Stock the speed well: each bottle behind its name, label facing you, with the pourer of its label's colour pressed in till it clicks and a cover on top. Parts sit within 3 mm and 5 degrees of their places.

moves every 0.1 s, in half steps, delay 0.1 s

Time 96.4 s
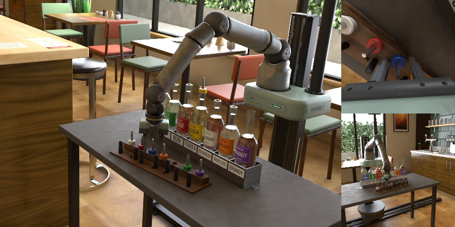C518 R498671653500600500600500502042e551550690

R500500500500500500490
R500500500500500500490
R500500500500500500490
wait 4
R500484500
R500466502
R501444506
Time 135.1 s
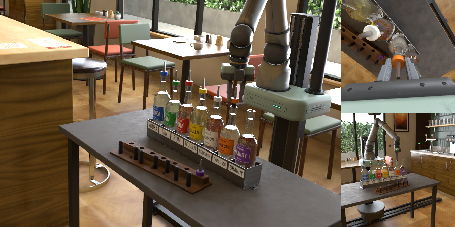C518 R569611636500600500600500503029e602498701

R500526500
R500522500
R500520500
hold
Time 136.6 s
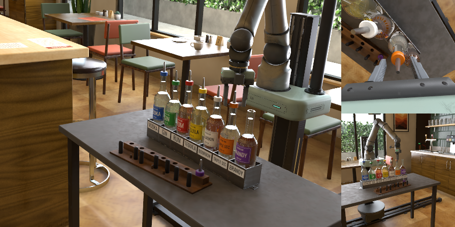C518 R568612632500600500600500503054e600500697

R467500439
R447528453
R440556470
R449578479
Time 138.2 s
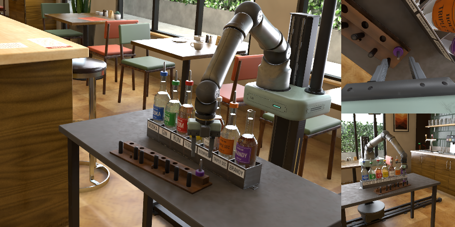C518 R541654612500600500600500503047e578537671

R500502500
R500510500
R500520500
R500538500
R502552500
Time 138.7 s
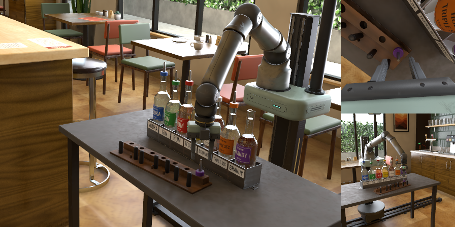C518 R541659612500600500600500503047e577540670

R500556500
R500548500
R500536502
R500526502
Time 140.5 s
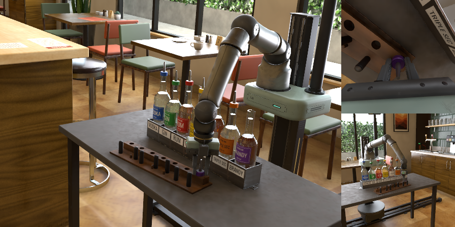C518 R542672613500600500600500503029e575548667

R500468500
R502446502
R508430501
R523416504
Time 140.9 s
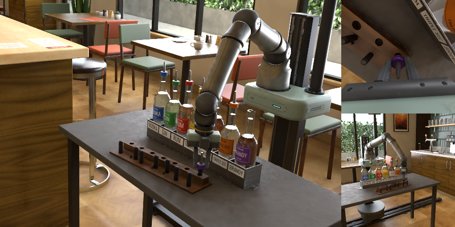C518 R542660613500600499600500503029e577540670

R535410506
R541406508
R541406508
R541406508
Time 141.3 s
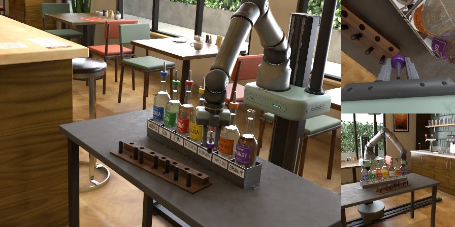C518 R550642614500600499600500503029e583528674

R541406508
R543406505
R543406505
R543408509
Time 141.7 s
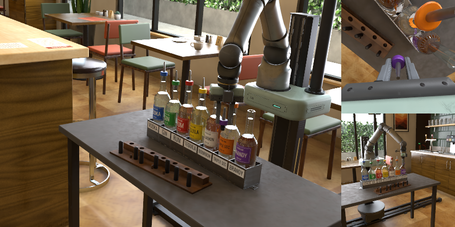C518 R559621616500600499600500503029e592514682

R547410509e544456535
R553414510
R559422510
R564450511
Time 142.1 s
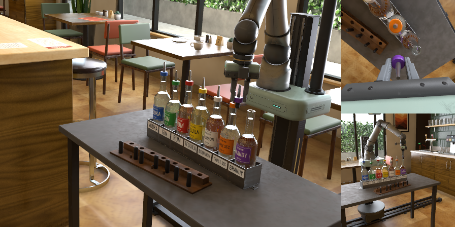C518 R570601618500600499600500502029e601503691

R566484511
R543510505
R514522502
R502518502
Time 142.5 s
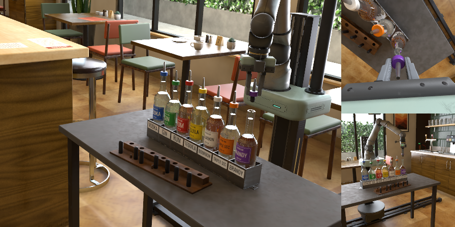C518 R581598620500600500600500503029e607499696

hold
hold
hold
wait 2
R500510500
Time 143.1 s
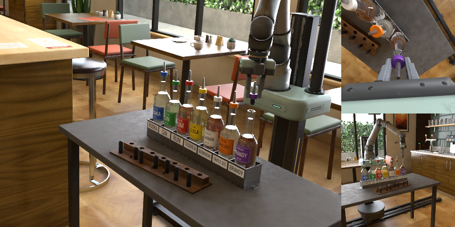C518 R582600620500600500600500503029e607499696

R500520500
R500528500
R500530500
R500532500
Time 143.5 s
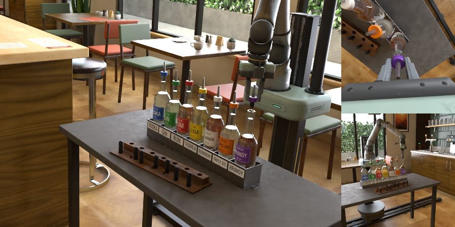C518 R582604620500600500600500503029e607500694

R500530500
R500528500
R500526500
R500522500
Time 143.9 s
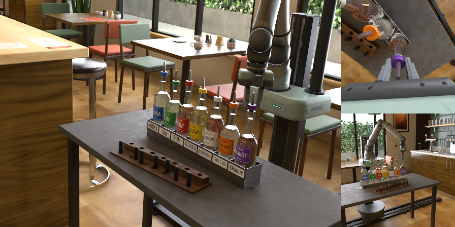C518 R582611620500600500600500503029e605502691

R500520500
R500520500
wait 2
R500510500502500500519
R500502500502500500525
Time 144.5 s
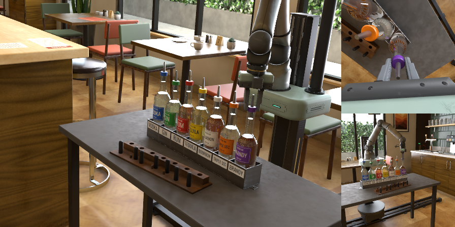C518 R582612620500600500600500503029e605502691

R500500502
hold
R500496500
R500498496
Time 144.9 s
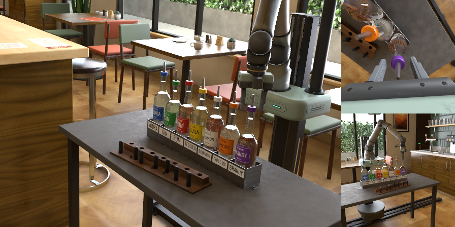C518 R582612620500600501600500503054e605502691

R501494488
R499490474
R495486450
R485490435500500500480
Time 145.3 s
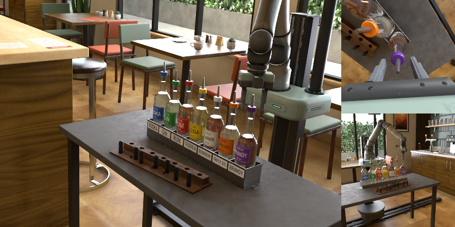C518 R581610616500600501600500503054e605505688

R462520448
R438552470
R428566486
R429570492
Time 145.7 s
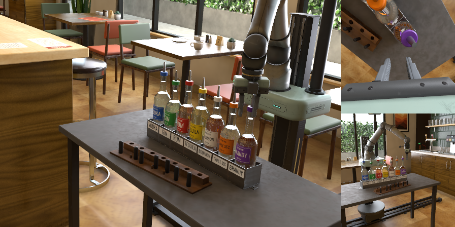C518 R573614606500600501600500503034e600512680

R431570493
R429570496
R429570496
R431570493
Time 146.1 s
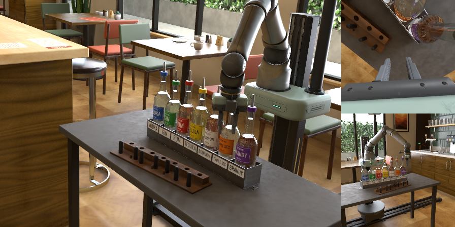C518 R556632604500600501600500503034e587527672

R431570493
R431570493
R433566493
R441558494
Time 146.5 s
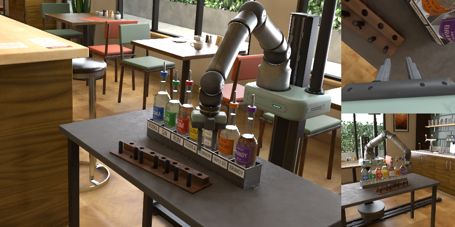C518 R542646603500600501600500503034e579539669

R459542496
R474526497
R488512497
hold
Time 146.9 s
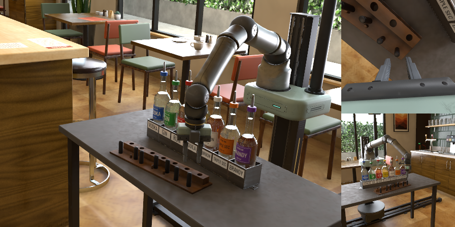C518 R532656602500600501600500503034e573550667

hold
hold
R502514500
R502530502
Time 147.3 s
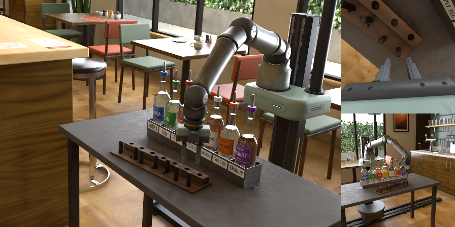C518 R532656602500600500600500503034e573551667

R500550500
R500560500
R502552500
R500534500
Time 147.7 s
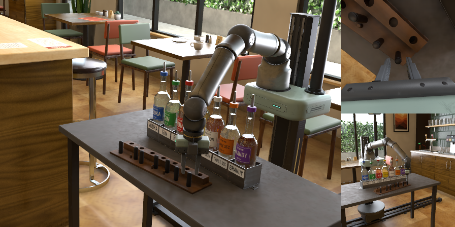C518 R532668602500600501600500503034e572557665

R500518500
hold
hold
R500498500500502500466
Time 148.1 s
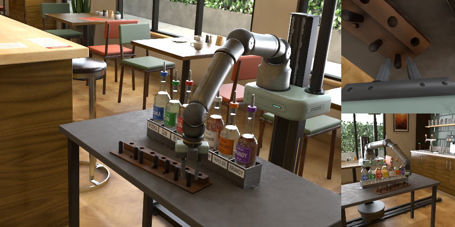C518 R532671602500600500600500503034e572561665

hold
R500500500
hold
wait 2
R500484500
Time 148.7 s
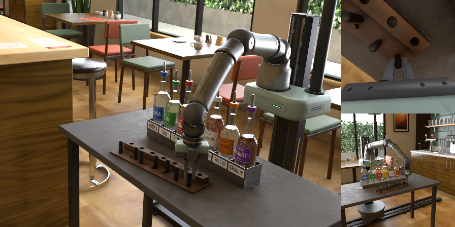C518 R532671602500600500600500502015e572561665

R500466500
R504442502
R513424505
R527408509
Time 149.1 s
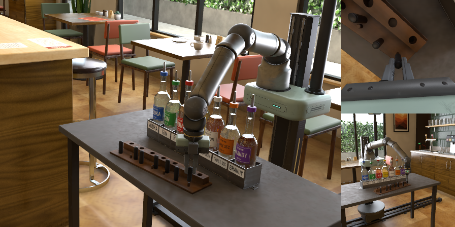C518 R533661602500600500600500502015e574551667

R540404514
R544402515
R542402516e539418528
R542402516e541424530
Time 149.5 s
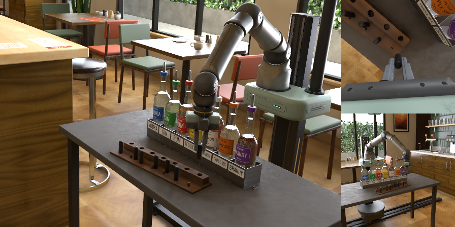C518 R541640605500600500600500502015e581531673

R544400515e540428534
R544402515e538434538
R546402515e539438540
R546402517e539442540
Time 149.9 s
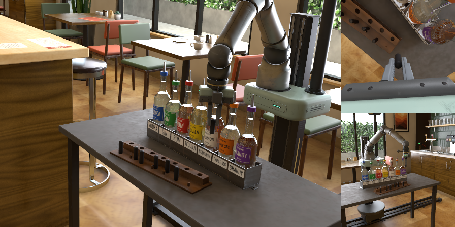C518 R550620608500600500600500502015e588519679

R546402517e539446542
R550406517e539452542
R554408518e541456544
R558412520
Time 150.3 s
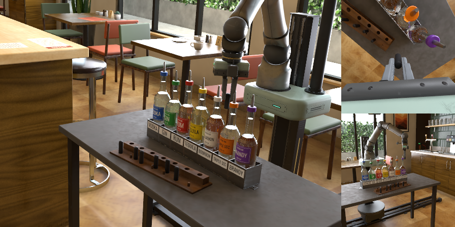C518 R560598612500600500600500502015e597507688

R565424523
R573454526
R575484526
R548510517
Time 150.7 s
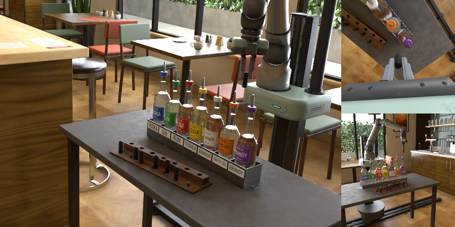C518 R575582617500600500600500502015e606498698

R517524506
R502520500
hold
hold
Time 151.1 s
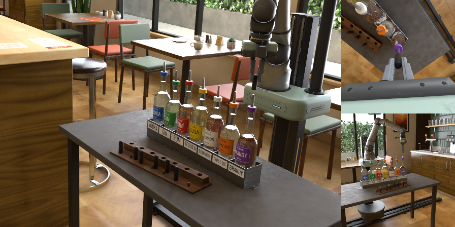C518 R582586620500600501600500502015e608497700

hold
hold
hold
R500510500
R500524502498498500500
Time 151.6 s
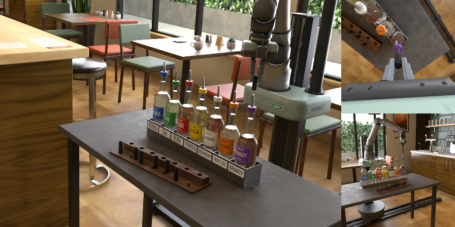C518 R582586620500600500600500502015e608496700

R500538502
R500544500
R500546498
R500542500
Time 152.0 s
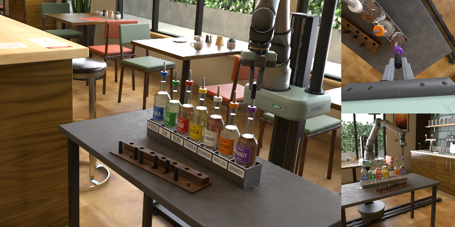C518 R582595620500600500600500503015e608498698

R500532502
R500520500
R500510498
R500502500
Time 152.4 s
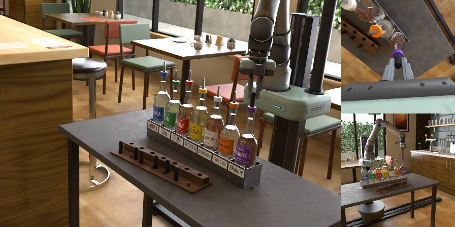C518 R582601620500600500600500503015e606499696

hold
hold
R500500500500500500520
R500498500500500500527
hold
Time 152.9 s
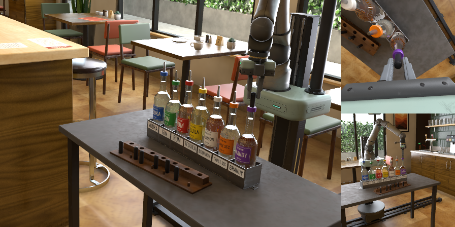C518 R582601620500600500600500503036e606499696

R500498498
R501494488
R499490472
R492488449
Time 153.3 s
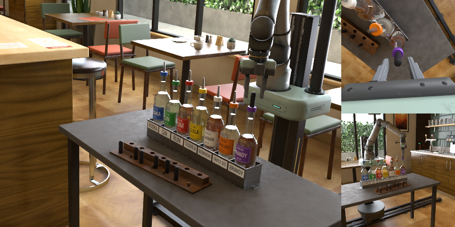C518 R582599617500600500600500503042e606500694

R479494436502500500491
R457524456
R436558487
R426572504
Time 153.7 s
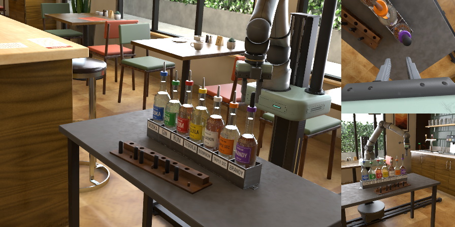C518 R575602608500600501600500503033e603506686

R426572506
R428572506498500500500
R428572506
R426572506
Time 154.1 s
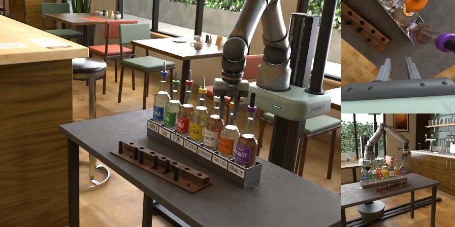C518 R556621609500600500600500503033e590517680

R428572506
R428572508
R428572508
R428572508
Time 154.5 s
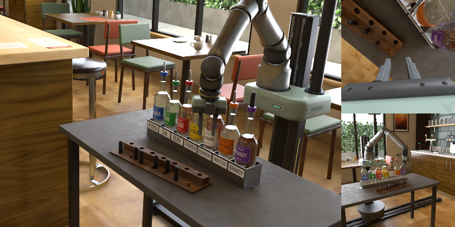C518 R542635610500600500600500503033e582526676

R428572506
R430568505
R438562505
R454546505
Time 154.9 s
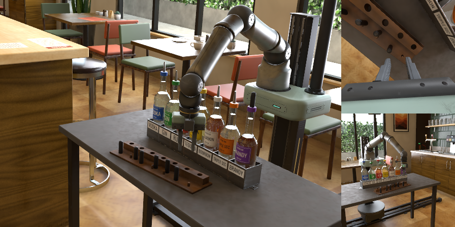C518 R526651612501600500600499503033e571541674

R472526503
R488510501
R498504500
hold
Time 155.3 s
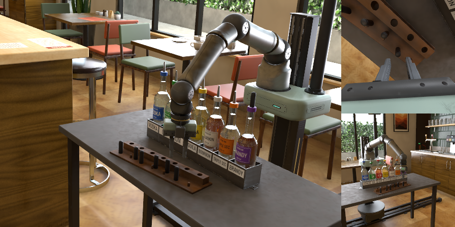C518 R521656612500600500600500503033e567549673

hold
R500514500
R500530500
R500548498
R500560498
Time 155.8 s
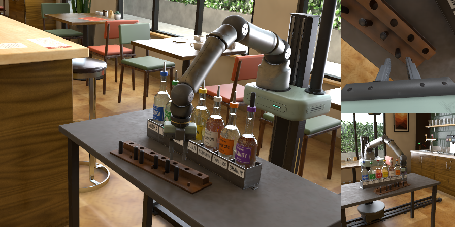C518 R521659612500600500600500503033e566551672

R500552500
R500536500
R500518502
hold
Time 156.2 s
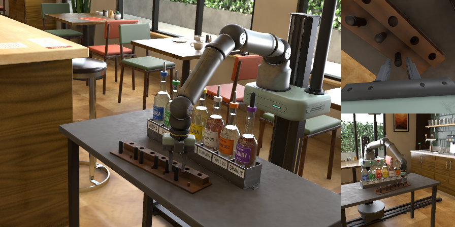C518 R521671612500600500600500503033e565559671

R500500500
R500500500500500500466
hold
hold
